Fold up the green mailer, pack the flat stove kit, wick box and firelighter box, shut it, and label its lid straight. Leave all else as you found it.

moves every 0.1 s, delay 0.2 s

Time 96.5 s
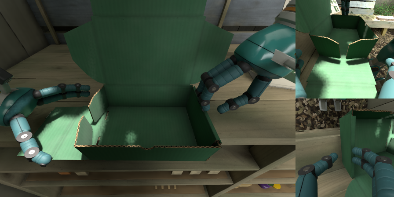C542 R537545296464593501407464500031t500476645i512524646m488524646e621493256 L459554294594535500500500400126t500593634i512409635m488408635e397534221 E500542

R479487503504501492500i500515501m500515501 L486500470512496496500t500489507i500511507m500512507
R469486506507502488500i500504499m500503499 L484501465514495496500t500490506i500511506m500511506
R461490507509502486500i500498499m500497499 L486504465516495496500t500490504i500511504m500510504
R458492508510502485500i500496499 L489507469517496498500t500492502i500510502m500509502
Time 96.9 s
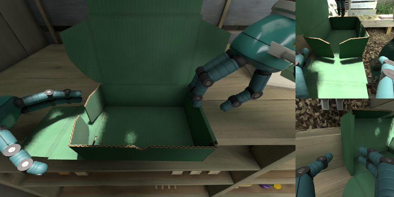C542 R534542296470595503405470500058t500464645i512539648m488539648e618493261 L456554286595532507504510401126t500581642i512419643m488420643e396535208 E500542

R462499507509502487500i500497500 L492510474518497500500t500494500i500512501m500513501
R468508506507502489500 L495511479518498501500t500496500i500512500m500512500
R479526503504501493500 L498512482518499502500t500494500i500512500m500512500
R488540501502500497500 L499512484518499503500t500490500i500511500m500511500
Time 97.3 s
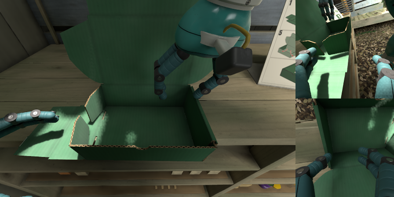C542 R518539300490598517401490501056t500463645i512537646m488537647e596493277 L451556273595526520510535407120t500570646i512434647m488433647e401535188 E500542

R495545500 L500513484518499504500t500491500i500512500m500512500
R497540500 L499513484518499504500t500492500i500512500m500512500
R498530500 L498513484518499503500t500492500i500512500m500512500
R499521500 L499512484517499503500t500492499i500512500m500512500
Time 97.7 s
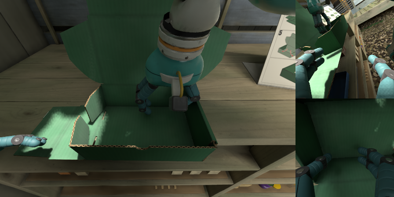C542 R511554301497598521400497501056t500463645i512536647m488537647e587499278 L450561266593523528510559420095t500560646i512448647m488448647e407535177 E500542

R501511500 L499510487515499503500t500491499i500505500m500505500
R502510499 L499509491511499502500t500490500i500505500m500505500
L500505496506499501500t500490500
Lt500490500
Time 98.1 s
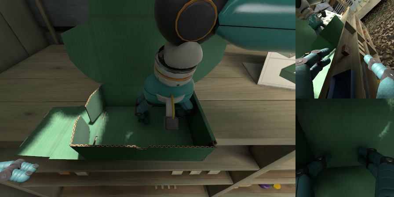C542 R510561301497598522400496501056t500462645i512535646m488537647e586503277 L449566260592519535508577437072t500550645i512461647m488461647e414535170 E500542

Rt500501501i500501501 Lt500498500i500504500m500504500
Rt500501502 Lt500491499i500509499m500509499
Lt500497500i500502500m500502500
Li500497500m500497500
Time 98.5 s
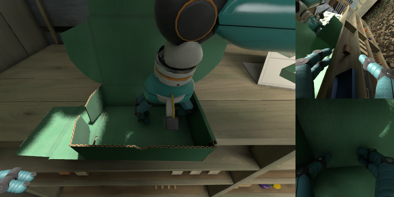C542 R510561301497598521400497501056t500463645i512536646m488537647e586503277 L449567258591518537508581441058t500540645i512464647m488464647e416535169 E500542

Ri500501501 L500499502
L500499503
hold
Rt500500501
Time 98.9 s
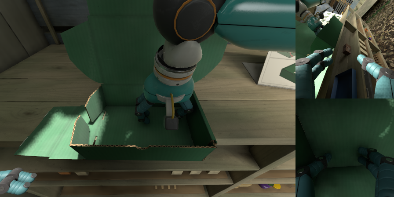C542 R511561301498598522400497501056t500463646i512536646m488537647e586503277 L449567259591518537508581441054t500537645i512465647m488466647e416535169 E500542

Ri500501502
hold
L499503503504501502500
L498508507510502504500
L498513510517503506500
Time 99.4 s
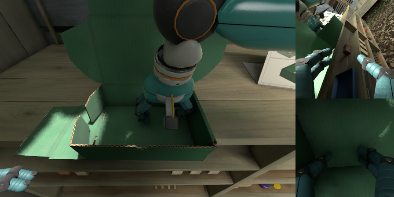C542 R510561301497598522400497501056t500463646i512535647m488537647e586503277 L449567259591518537507581442055t500537645i512464646m488464647e415535169 E500542

L497517512521504508500
Ri500502501 L496518514523504509500
L496518514524504510500
L497518514522504508500
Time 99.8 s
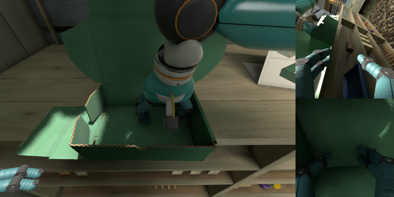C542 R510561301497598522400497501056t500463646i512535647m488537647e586503277 L448573263591517536496593465055t500537645i512464646m488464647e416538174 E500542

L499516515519503506500
Rt500501500 L502513522514503500500
Ri500503501 L508510531507503490500
L511501532503503487500
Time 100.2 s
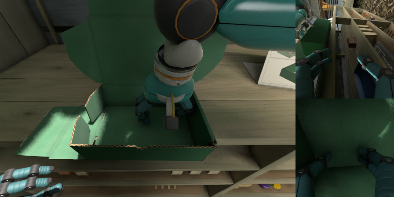C542 R510561301497598522400497501056t500463646i512535647m488537647e586503277 L447580269592515537486599495055t500537645i512464646m488464647e417541183 E500542

L509489524500502490500
Ri500503501 L507477513499501495500
L508467505
L513462502500502502500
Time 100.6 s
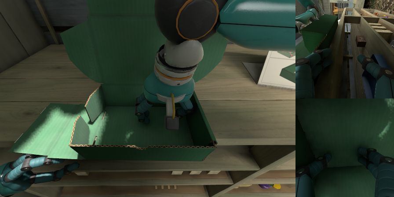C542 R510561301497598521400496501056t500463645i512536647m488537647e586503277 L451578280594499533502600500055t500537645i512465647m488464647e419544199 E500542

L520463502500505505500
L522465503500508506500i500496500
L520464504500509505500i500494501
L516464505500509505500i500493501
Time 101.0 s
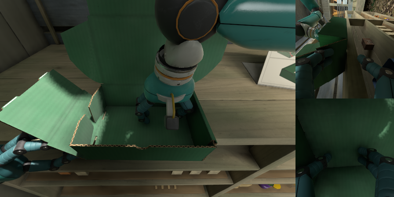C542 R511561301497598522400497501056t500463645i512536647m488537647e586503277 L458563281596503529497600499053t500537645i512469646m488464647e419544194 E500542

L511465506499508506500i500493501
L509471508498508510500
L511480512498507517500
Ri500504501 L512488515499507522500
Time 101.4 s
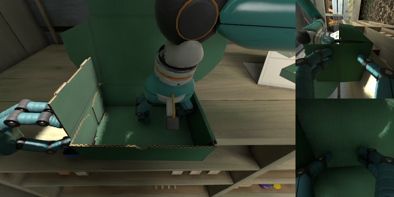C542 R511561301497598522400497501056t500463645i512536647m488537647e586503277 L464548283598512516488599500056t500537645i512463647m488464647e414543199 E500542

L512494517498507524500
L512499518497506524500e486489545
L511503519497505525500i500500501e492488546
L510507517498504526500i500502500
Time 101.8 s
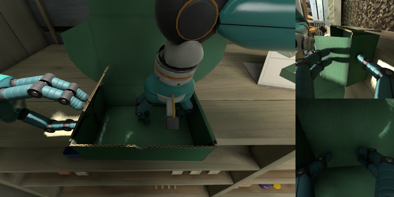C542 R511561301497598522400497501056t500463645i512536647m488537647e586503277 L468544289590543505457590500057t500537645i512461647m488464647e404539213 E500542

L509510514499502525500i500503500
L507516510499500522500
Rt500500501 L505521506500500516500i500502500
L503518503500500510500i500502500m500502500
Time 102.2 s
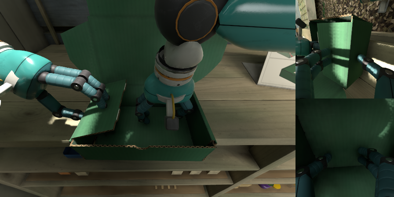C542 R511561301497598522400497501056t500463645i512536646m488537647e586503277 L472548295569572500428569501057t500537645i512462647m488463646e402534231 E500542

L501510502i500503500
hold
Lm500503500
Li500503499
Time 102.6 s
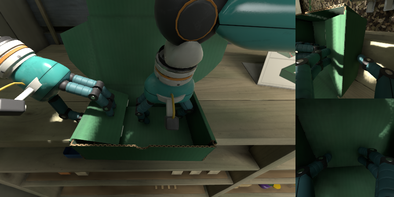C542 R511561301497598522400497501056t500463645i512536646m488537647e586503277 L472553296560580500420560501057t500537645i512462647m488463646e402532236 E500542

hold
Li500503499
Li500503500
L500501500
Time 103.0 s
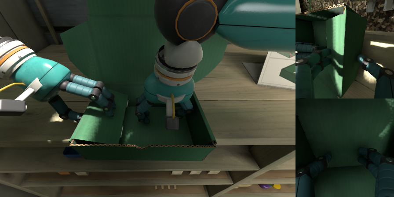C542 R511561301497598522400497501056t500463645i512536646m488537647e586503277 L473554296560580500420560501056t500537645i512463646m488464646e402532236 E500542

Rt500499501 L500502500500500501500t500497500i500501500m500501500
L501504501500500507500t500495500i500500501
L502506501500500514500t500495500m500500501
L503508501499500517500t500495500
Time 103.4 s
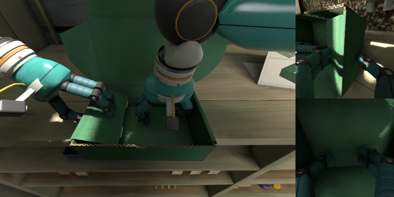C542 R511561301497598522400497501056t500463645i512536646m488537647e586503277 L473554296558581500419558501055t500535645i512464646m488464646e402532236 E500542

L502509500499500517500t500496499i500506499m500506499
L502509500500500517500i500507499
L501509500500500517500t500497499i500508499m500508499e502487524
L500508501500500515500t500496500i500505500m500505500e497483525
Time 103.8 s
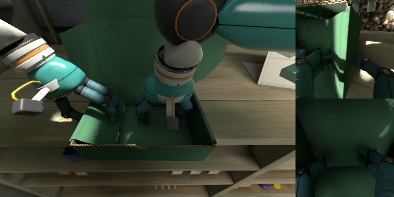C542 R511561301497598522400497501056t500463645i512536646m488537647e586503277 L473557296537593500407537501048t500530645i512465647m488465646e404529243 E500542

L498507501500500512500t500495500i500504500m500504500e497483522
L498504501499500508500t500494499i500505499m500505499e497486515
L497502501499500504500t500494498i500506499m500506499e496490509
L496502501500500498500t500494498i500507499m500507499e490493500
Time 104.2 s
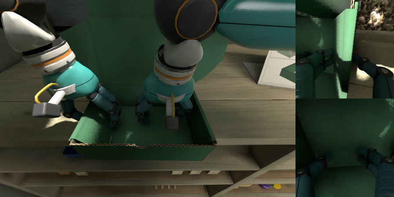C542 R510561301497598522400497501056t500463646i512536646m488537647e586503277 L472560296518598500402518501039t500525645i512470646m488470646e404523253 E500542

L495501500500500493500t500494499i500507499m500507499e485495493
L494499501500500489500t500494499i500507499m500507499
L494499501500501487500t500494499i500507499m500508499
Rt500499501 L494500501500500486500t500494499i500508499m500508499
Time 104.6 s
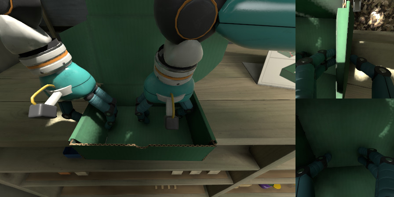C542 R510561301497598522400497501056t500463646i512536646m488537647e586503277 L471560296522598500402522500027t500519643i512475646m488474645e400520254 E500542

L494500501500500486500t500493498i500508498m500509498
L494500501500500487500t500493498i500510498m500510498
L495500501500500489500t500493498i500511497m500512497
Rt500498501 L496499501500500495500t500493498i500513496m500513496
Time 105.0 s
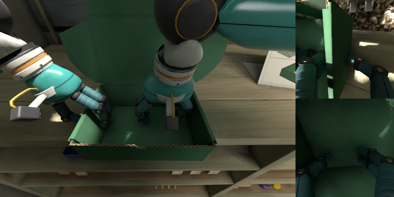C542 R510561301497598522400497501056t500463646i512536647m488537647e586503277 L469560296541591500409541501020t500514642i512477646m488477646e394521246 E500542

L497499501500500501500t500492498i500514496m500515496
L499500501500500509500t500491497i500514495m500515495
L501502501500500515500t500490496i500515495m500515495
L501503501500500518500t500489495m500515495
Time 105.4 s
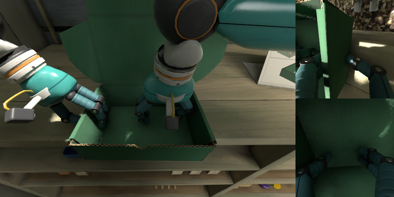C542 R510561301497598522400497501056t500463646i512536647m488537647e586503277 L469560296544590500410544501016t500512643i512479646m488479646e392521243 E500542

L501504501500500519500t500488495
L501505501499500519500t500487494i500514496m500515496
L501506501499500518500i500514496m500515496e517493524
L500506501500500512500t500485493i500514496e510494516
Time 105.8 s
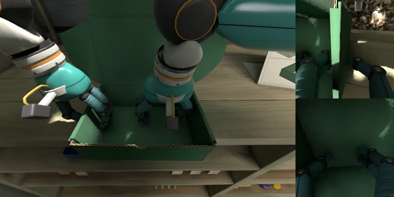C542 R510561301497598522400497501056t500463646i512536647m488537647e586503277 L470560296520598500402520501015t500513643i512481645m488481645e398519252 E500542

Lt500484492i500514496
Rt500497501 Lt500482491m500515495
hold
L497506501499499500500t500481490i500515496m500516495
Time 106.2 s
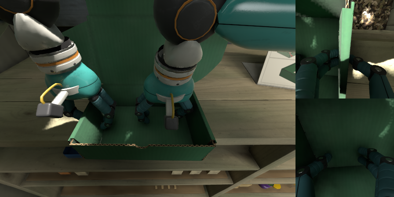C542 R510561301497598522400497501056t500463646i512536647m488537647e586503277 L470560296508600501400508501014t500513644i512482645m488482645e402516260 E500542

L497504501499499495500
L496503501499500489500
L496502501499500485500
L496501501500500484500t500481490i500514495m500515495
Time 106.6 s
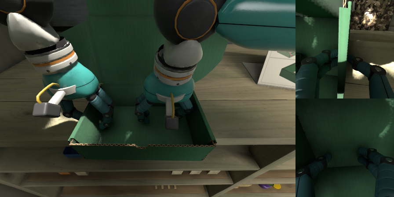C542 R510561301497598522400497501056t500463646i512536647m488537647e586503277 L470560296513599500401513501011t500512643i512484644m488484644e401516258 E500542

L497500501500500483500
L498498501500500483500t500483491i500512496m500513495
L498498501500500486500m500514495
L499497501501500489500i500514495m500515494
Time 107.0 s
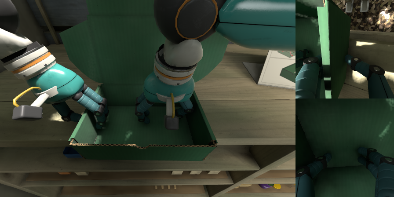C542 R510561301497598522400497501056t500463646i512536647m488537647e586503277 L469560296536593499407536500004t500508642i512487645m488486645e394518249 E500542

L500497501501500495500t500484492i500515494m500516494
L500498501500500501500
Ri500505501 L502500501500500509500
Rt500498500 L503501500500500515500
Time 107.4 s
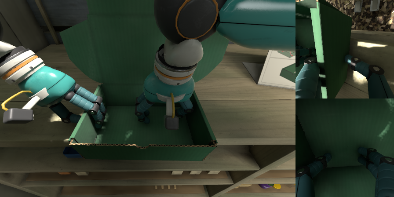C542 R510561301497598522400497501056t500463646i512535646m488537647e586503277 L468560296546589500411546501004t500508642i512486646m488486646e391520243 E500542

L504501500499500518500
L504503500499500518500
Rt500499501 L504504500500500518500t500482490
L503504500500500517500
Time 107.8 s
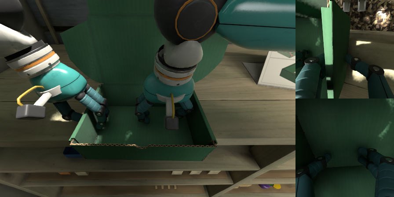C542 R510561301497598522400497501056t500462645i512535646m488537647e586503277 L469560296526597500403526501004t500508643i512488645m488488645e395518251 E500542

L502504500499500511500
Ri500505501 Li500512495m500513494
hold
hold
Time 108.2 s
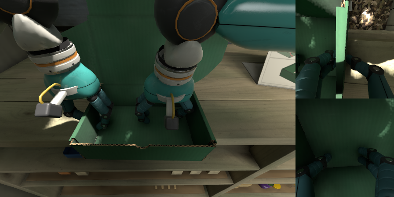C542 R510561301497598522400497501056t500463645i512536646m488537647e586503277 L469560296507600500400507501003t500509643i512489644m488488645e402516260 E500542

R501493499
R502475499
R503455501t500500501i500501500
R508450499t500501500i500497500
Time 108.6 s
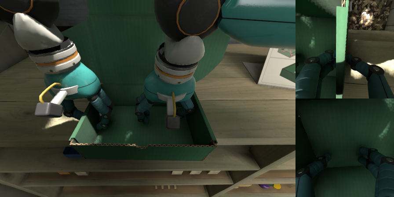C542 R511558300497598521400497501059t500462646i512539647m488537647e586502277 L469560296507600500400507501003t500509643i512488644m488488644e402515260 E500542

R520459496498500500500
R534472493496500499500t500501499i500497500
R546482491495500499500
R552488489494500499500 L499504501
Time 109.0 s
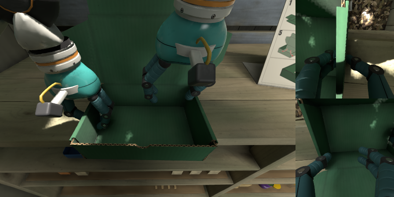C542 R517540300497598520400496501057t500462646i512538647m488537647e591493280 L470560296507600500400507501003t500509643i512488644m488488644e402515260 E500542

R554491489494500499500 L493503510500504501500t500480489i500511496m500513495
R554491490494500499500 L487502521500508501500
R554491490494500498500 L482501527499511500500
R554491489494500498500 L482500528499512500500
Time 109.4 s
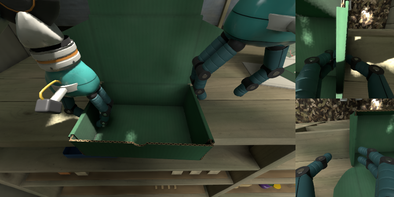C542 R539534295498599513400497501056t500463646i512537647m488537647e609487271 L468560299507600500400507505004t500508643i512488645m488488645e402515260 E500542

R554492489495501499500 L482500528500512500500
R555493490495502499500 L484500528500512500500
R555494491496502499500 L484501529500512501500
R555496493497503499500 L484501529501512501500
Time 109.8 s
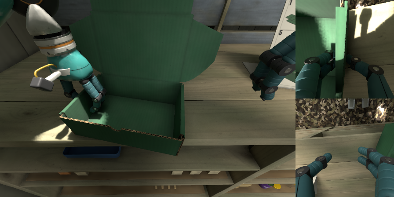C542 R562530290499600505400499502056t500463645i512537647m488537647e627477255 L460560311507600498403507522004t500508643i512488645m488488645e400509264 E500542

R555499494497504499500 L485501527501511500500
R555500495498505500500 L487501524500509500500
R555501496499506500500 L493501515500506500500
R556503497500507500500 L498501504
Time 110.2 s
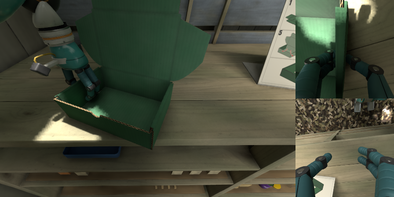C542 R586528286500600500400500507056t500463645i512537647m488537647e638463236 L454560323506600497408507539004t500508643i512488645m488488645e401504268 E500542

R555504497500507500500
R555503497500507499500
R555503497500507499500
R556504497500507500500
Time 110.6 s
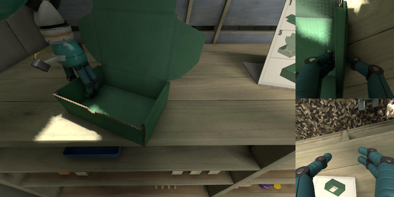C542 R610529285500600500401500517056t500463645i512537647m488537647e640449221 L453560325506600497410507542004t500508643i512488645m488488645e402503270 E500542

R556503497500507500500
R555503496500507499500
R555503496500506499500
R555504497500506500500
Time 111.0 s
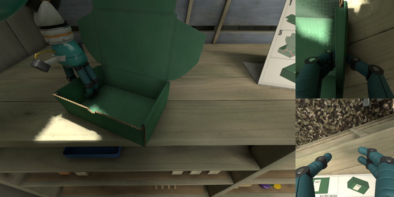C542 R634530283500600500404500527056t500463645i512537647m488537647e638441216 L453560325506600497409507542004t500508643i512488645m488488645e402503270 E500542

R555504497500507500500
R553504497500507499500
R547503497500506499500 L500500500
R537503498499505499500
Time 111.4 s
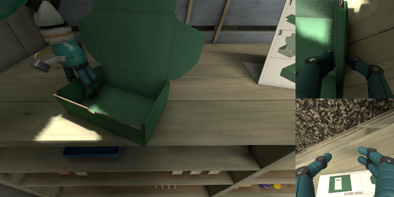C542 R658531282500600500407500536056t500463645i512537647m488537647e638442216 L453560325506600497409507542004t500508643i512488645m488488645e402503270 E500542

R521502499
R507501500
hold
hold
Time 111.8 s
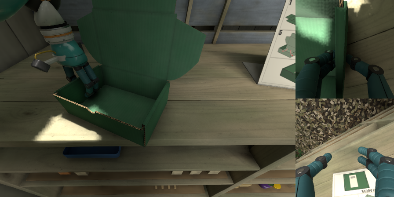C542 R671532281501600499409501541056t500463645i512537647m488537647e640448218 L453560325506600497409507542004t500508643i512488645m488488645e402503270 E500542

hold
R500500500
L500501499
hold
L500501499
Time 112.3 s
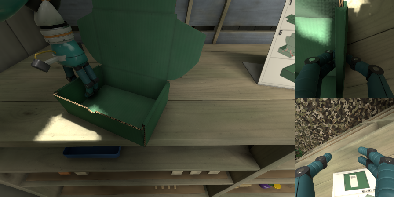C542 R671532281501600499409501541056t500463645i512537647m488537647e640448218 L453560325506600497409507542004t500508643i512488645m488488645e402503270 E500542

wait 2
Lt500480488m500513495
B500498501
B499496502
B499493502
B499491503
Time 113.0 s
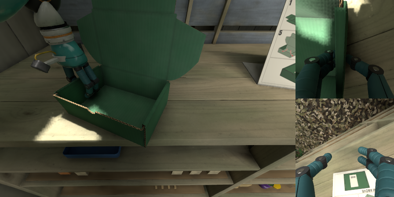C542 R671532281501600499409502541056t500463645i512537647m488537647e640448218 L453560325506600497409507542004t500508643i512488645m488488645e402503269 E500542

B499489504
B498488505
B498485506
B498483506
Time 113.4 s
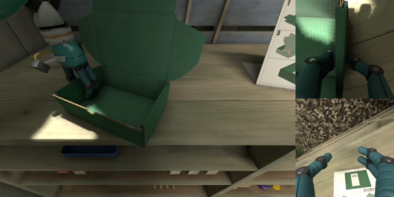C542 R671532281501600499409501541056t500463645i512537647m488537647e640448218 L453560325506600497409507542004t500508643i512488645m488488645e402503269 E500542

B498481507
B497479508
B497478509
B497476509
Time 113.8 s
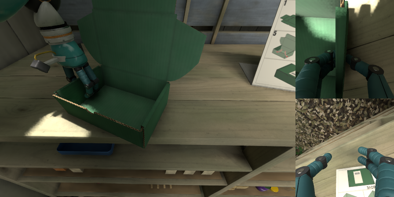C542 R671532281501600499409501541056t500463645i512537647m488537647e640448218 L453560325506600497409507542004t500508643i512488645m488488645e402503269 E500542

B497474510
B497472511
B496470511
B496469512
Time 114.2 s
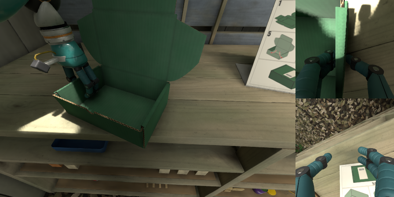C542 R671532281501600499409502541056t500463645i512537647m488537647e640448218 L453560325506600497409507542004t500508643i512488645m488488645e402503269 E500542

Lt500480487i500511496 B496468512
B496467513
B496465513
B496464514
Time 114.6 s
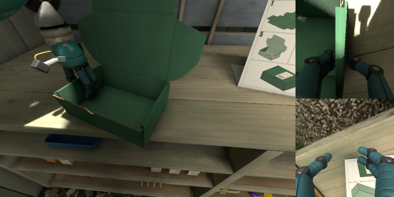C542 R671532281501600499409501541056t500463645i512537647m488537647e640448218 L453560325506600497409507542004t500508643i512488645m488488645e402503270 E500542

B495463514
B495462515
B495461515
B495460515
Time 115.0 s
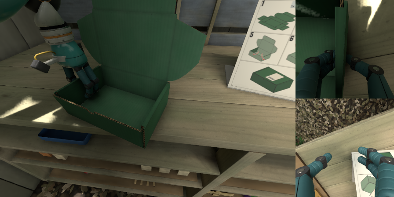C542 R671532281501600499409501541056t500463645i512537647m488537647e640448218 L453560325506600497409507542003t500508643i512487645m488487645e402503269 E500542

B495460515
B496460516
B496459516
B495459516
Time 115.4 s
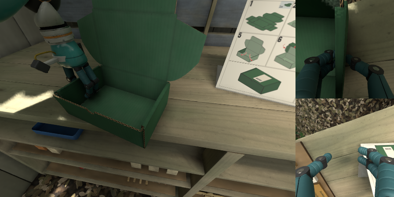C542 R671532281501600499409501541056t500463645i512537647m488537647e640448218 L453560325506600497409507542003t500508643i512487645m488487645e402503269 E500542

B495459515
B495459515
B495459516
B495459516
